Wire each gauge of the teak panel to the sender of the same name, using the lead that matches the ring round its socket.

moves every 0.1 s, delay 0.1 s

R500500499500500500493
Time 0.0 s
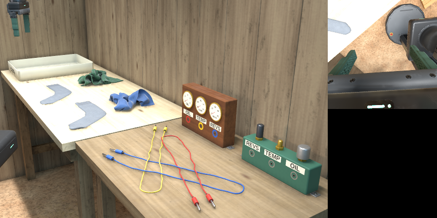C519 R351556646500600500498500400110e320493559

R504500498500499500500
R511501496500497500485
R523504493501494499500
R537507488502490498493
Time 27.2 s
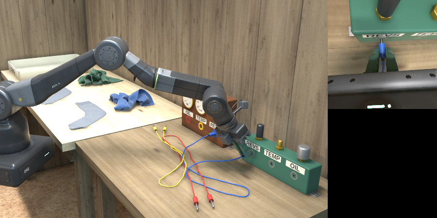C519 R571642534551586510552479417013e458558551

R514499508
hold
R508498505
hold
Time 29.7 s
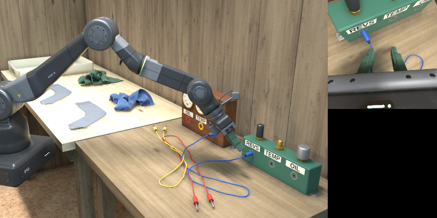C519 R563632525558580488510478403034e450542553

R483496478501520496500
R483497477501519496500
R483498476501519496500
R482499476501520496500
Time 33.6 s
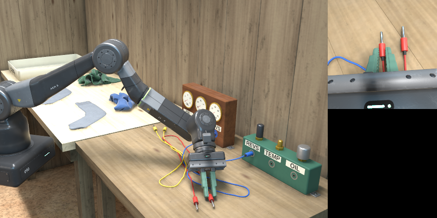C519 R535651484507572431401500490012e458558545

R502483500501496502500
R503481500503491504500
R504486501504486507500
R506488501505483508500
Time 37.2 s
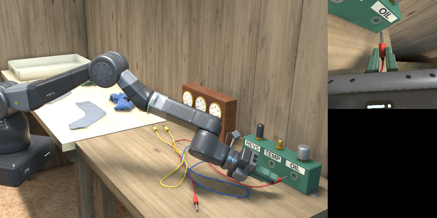C519 R584641489591539484525418448012e458566531

R502503502495498499500
hold
hold
hold
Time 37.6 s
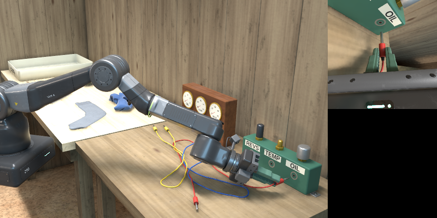C519 R585642490592536483526414457012e458569530

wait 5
R498499501
hold
hold
hold
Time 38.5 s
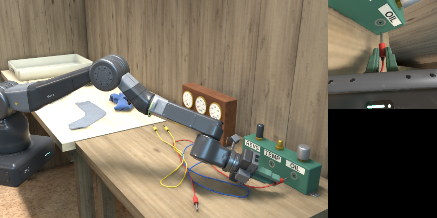C519 R585642490592536483526414457012e458568530

R503500503499500500500
R508500506
R511500508
R511499508500501500500
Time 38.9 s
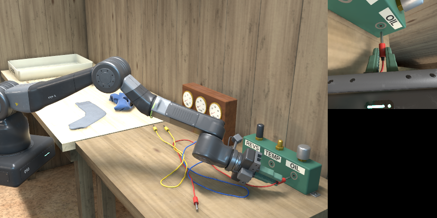C519 R588642492592536483526413458012e459570532

R511498508
R510499508
R510499508
R511499508
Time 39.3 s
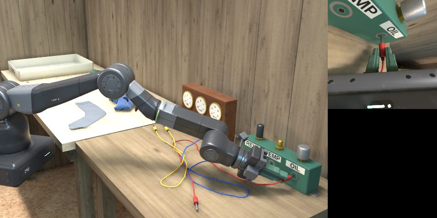C519 R593642495592536483526413457012e462577537

R515499510
R516499511
R519499512
R518499512
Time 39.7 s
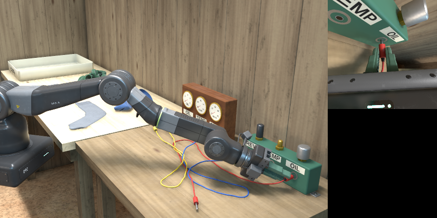C519 R595642496591538481527414457013e464583539

hold
hold
R508498507
hold
hold
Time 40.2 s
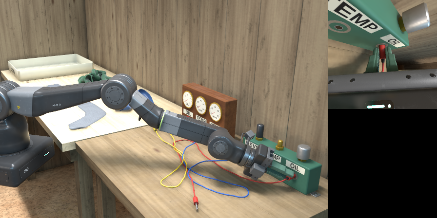C519 R598642497591537482527414457012e465587540

R503498505
R500498502500498499522
R499498502
R499498503500499499500
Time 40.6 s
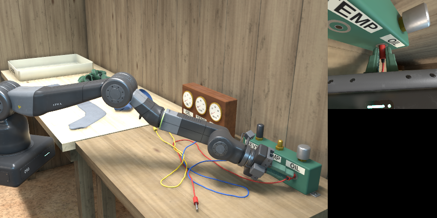C519 R598642497591537482527414457012e464585540

R500498504
hold
hold
hold
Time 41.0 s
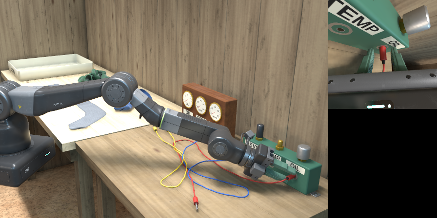C519 R598642498591537483527414457034e464585540

hold
hold
hold
R495495503500499501500
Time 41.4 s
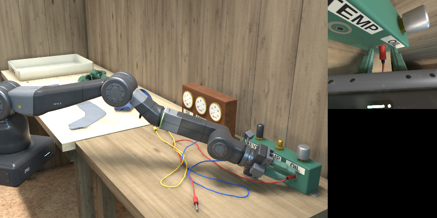C519 R598642498591537483526414457034e464584540

R490490508501497504500
R480481519503495508500
R471477530504493511500
R464477537504492512500
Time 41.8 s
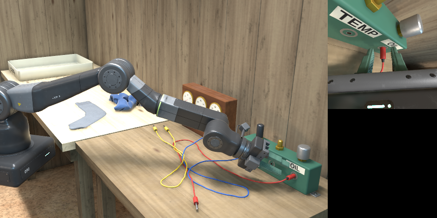C519 R592637503589544488535417457034e462573540

R461483540505492512500
R460487542505492511500
R460490543504493510500
R460493544504493510500
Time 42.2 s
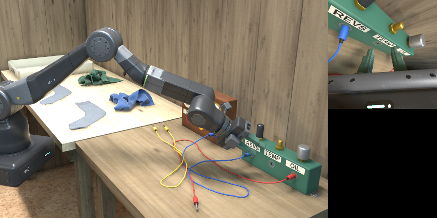C519 R576630520582558501552427457034e453549545

R459495545504493510500
R459496544503494510500
R460497544503494510500
R461499545503494509500
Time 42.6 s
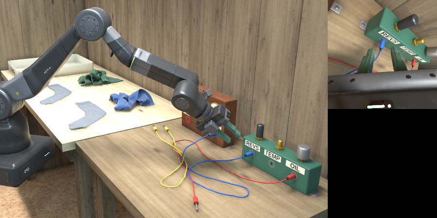C519 R559627539572568511566437459034e444534552

R461500545504494509500
R460501546504494509500
R461502545503494509500
R461503545503493509500
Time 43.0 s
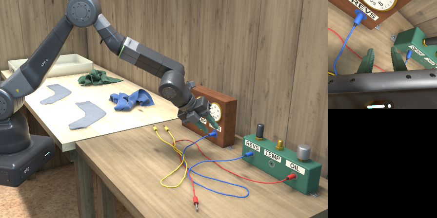C519 R542628559562576521577448462034e436524559

R462503545504493509500
R462504545504494509500
R463505546503494510500
R463507546504493510500
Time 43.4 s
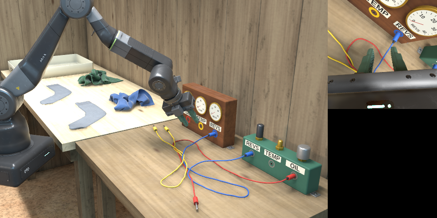C519 R526630578549582530586461467034e429518566

R463508546504493511500
R464510547505492512500
R466512546505491513500
R472514540505491513500
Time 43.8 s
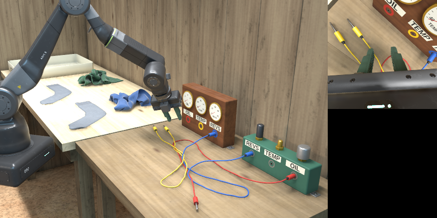C519 R511634599531586539594477475034e426517574

R479514532505491512500
R486512522505492511500
R493509512504494509500
R497506505503496506500
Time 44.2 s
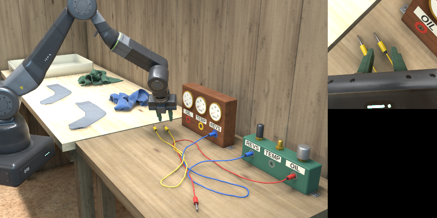C519 R503640611511587548599495486034e430521579

R499504501502498503500
R499501500501499501500
hold
hold
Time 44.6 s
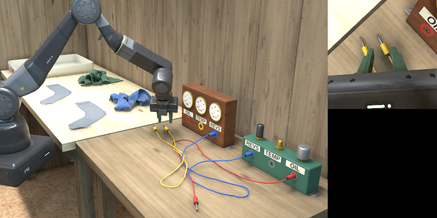C519 R503641612505587550599500489034e433524579

hold
hold
hold
R500499498
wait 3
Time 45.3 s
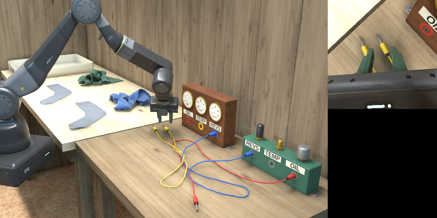C519 R503642612505587550599500489034e433524579

R500500501500493500500
R502501502500486500500
R503502502500482500500
R501503502500482500500
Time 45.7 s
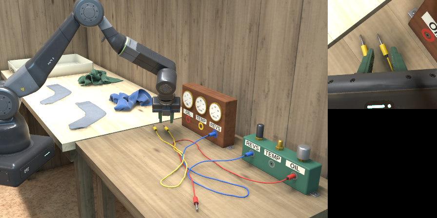C519 R504642612499587550600500502034e435526579

R500504502500483500500
R499507501500484500500
R499513500500488500500
R499518500500494500500
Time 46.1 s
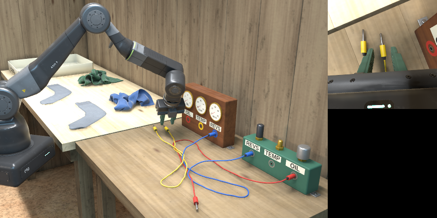C519 R504645613486587548596500527034e440532580

R499516500
R500511500500500499466
R499506499
hold
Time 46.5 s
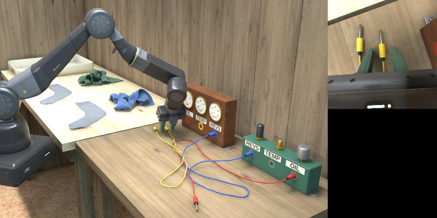C519 R504652613485587547595500530034e444537582

hold
hold
hold
hold
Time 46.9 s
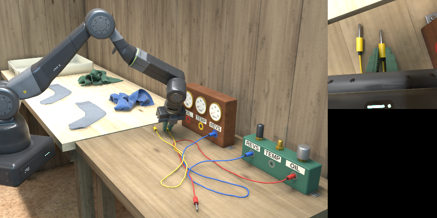C519 R504652613485587547595500530012e444537582

hold
R500489499500502500500
R501479497500505500500
R501476494500511500500
R503479492501516500500
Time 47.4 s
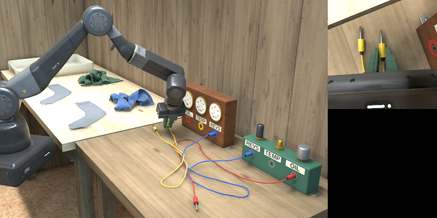C519 R505646613488587548597500525012e442534581

R505482490501518500500
R506485488500518500500
R507488486499518500500
R507491485500518500500
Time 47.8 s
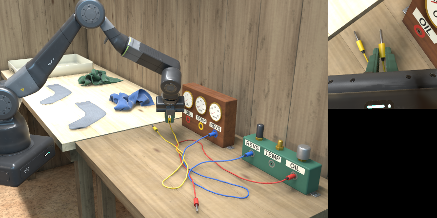C519 R508640608501587550600500498012e437527577

R508493484500519500500
R509495483500519500500
R509496483499518500500
R510498483499518499500
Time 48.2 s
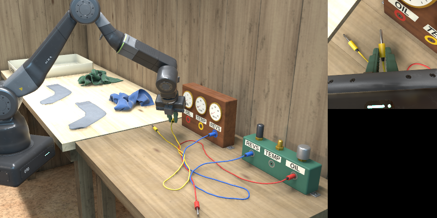C519 R512637601514587548596501471012e434524574

R510500483500518499500
R510501484500518500500
R510502485500519500500
R510503487500519500500
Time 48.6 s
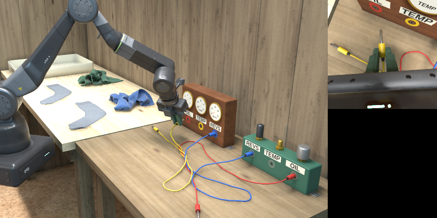C519 R517638595526587542584500446012e432522572

R509504489500518499500
R509505492500518499500
R509506495499518500500
R508506496499517500500
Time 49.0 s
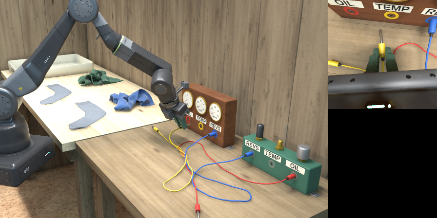C519 R521640590537587533566500425012e433522573

R506505498500513500500
R504504500500508500500
R502502501
R500500500500501499500
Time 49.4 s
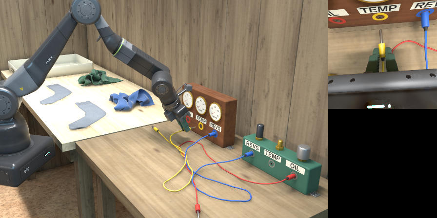C519 R524642590542587526553500415012e434524576

hold
hold
R503499502
R508499504
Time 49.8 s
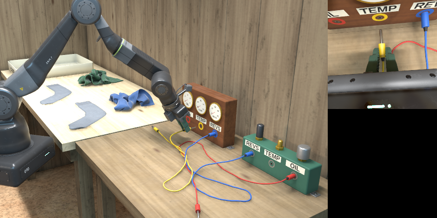C519 R524642590542587526552500415012e434524576

R511499506
R510499506501500500500
R510499507
R511499507
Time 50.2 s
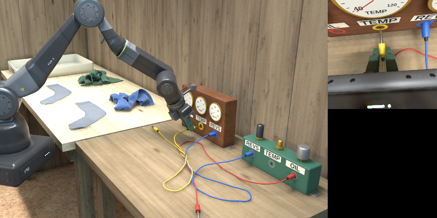C519 R529643593542587526552500415012e436527577

R512498507
R511499507
R513499507
R514499508
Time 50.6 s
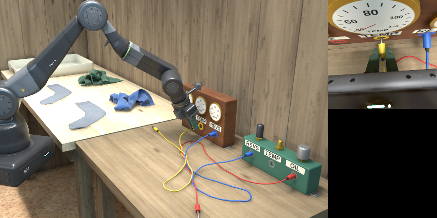C519 R533642596541587526553501415012e438530579

R514499508
R512499507
hold
hold
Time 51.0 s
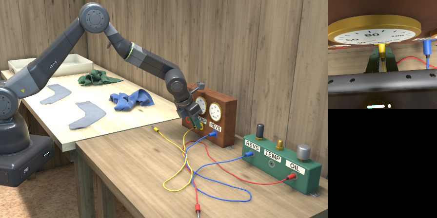C519 R536642597540588526553501415012e440532580

R504499502
R500499499501500497522
hold
hold
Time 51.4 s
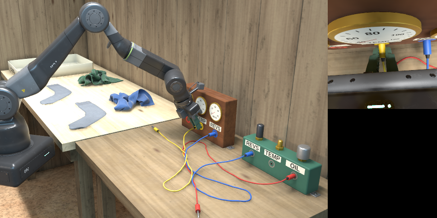C519 R536642597541587526553500415012e440531580

R500499500
hold
hold
hold
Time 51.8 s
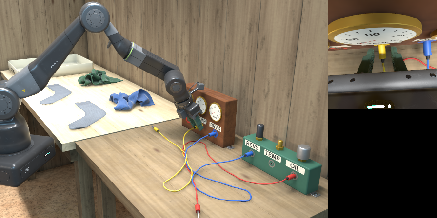C519 R536643598542587526553500415034e440531580

hold
hold
R494490498
R490482498500498500500
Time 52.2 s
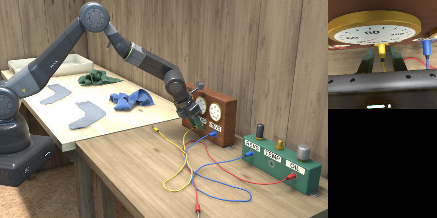C519 R536642597542587526553500415034e440531580

R485478500500492499500
R482481502500486500500
R479485504500483500500
R476489506500482500500
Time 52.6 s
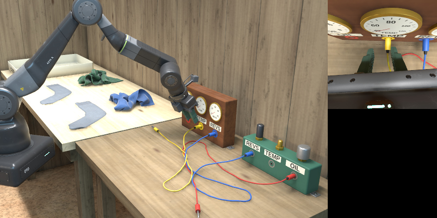C519 R529634598538587532564500423034e434525578

R474491508500482500500
R473493509500482500500
R472496510500482500500
R470499511500482501500
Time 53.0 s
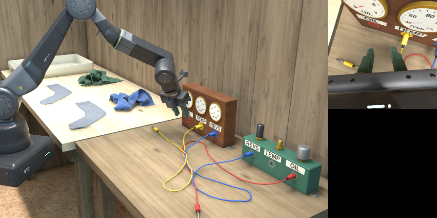C519 R519631601529587541582499443034e430520576

R471501512501482501500
R471503512501482500500
R472504512500482500500
R473504512500482500500
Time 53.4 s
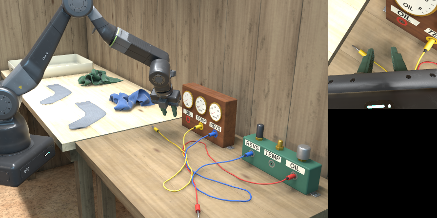C519 R506632607517586547594500467034e427518576

R475506511500482500500
R478508509500482500500
R481510508500482501500
R484510507500483501500
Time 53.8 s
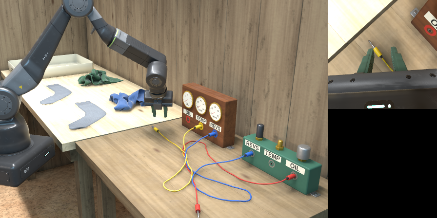C519 R497635611503587550600500493034e427518577

R488511505500484500500
R492510502500486499500
R495507500500490500500
R497504500500494500500
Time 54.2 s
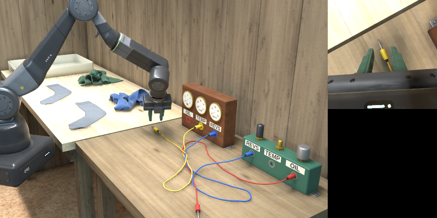C519 R492640613492587549599500516034e430522580

R499501500500497500500
hold
hold
hold
R501501497500493500500
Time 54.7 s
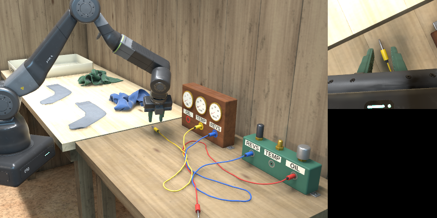C519 R492641614490587549598500520034e432523580

R502503495500486500500
R502507495501483500500
R501509496501484500500
R500515497500490500500
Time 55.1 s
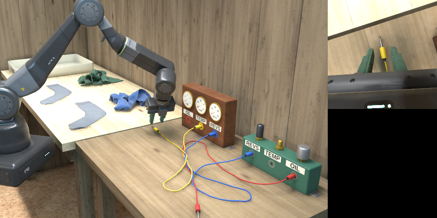C519 R493643612482587547593500536034e436527580

R499519498500496500500
R499516499
R499511499500500499466
R499505500
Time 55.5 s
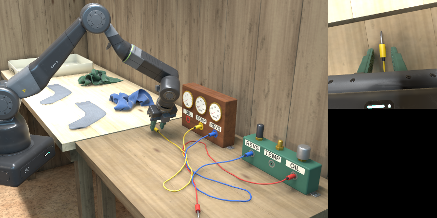C519 R494650611477586545590501545034e440533581

R499502500500500500500
hold
hold
hold
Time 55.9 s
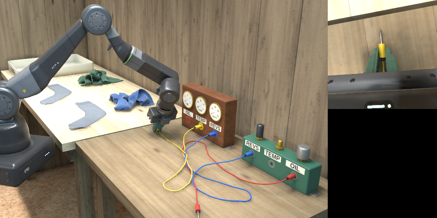C519 R494652612477586545590500545012e441534582

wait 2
R500493498
R502487495500501499500
R507481488499507497500
R512479480499513495500
R518480472498516493500
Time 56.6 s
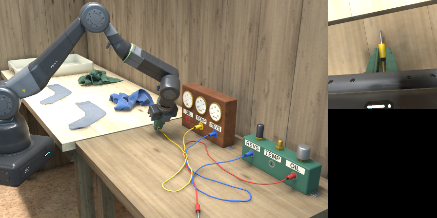C519 R495647609481587545591499541012e439531580

R523482467498517493500
R527485461498517493500
R530488456498516493500
R531489454498516493500
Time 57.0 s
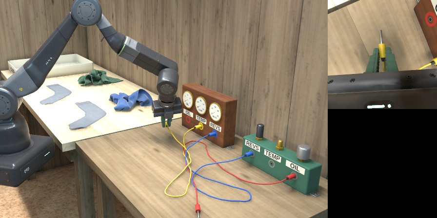C519 R505640596501589545598490517012e435524572

R532491454498515493500
R532493454498514494500
R532495454498514494500
R532496454498514494500
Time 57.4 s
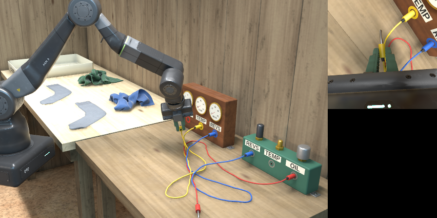C519 R519636576519589541598481496012e436525563

R532496454498514494500
R533497454498513494500
R533498454498513494500
R533499454498514494500
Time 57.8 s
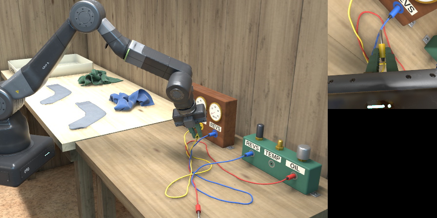C519 R534635556534588533593473477012e440529555

R533499454498514494500
R533500455498514494500
R534501455498515493500
R534502455498516493500
